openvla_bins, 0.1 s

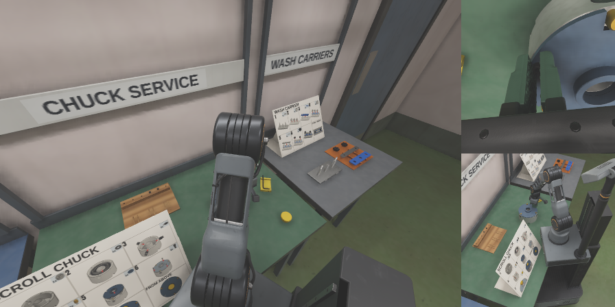R 61 182 816, 0 76 65, -86 34 -39, 9. Base. Head -59 41. Camera 765, 0 -76 -65

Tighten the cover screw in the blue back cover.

128 128 128 128 144 142 0 128 128 128 128 128
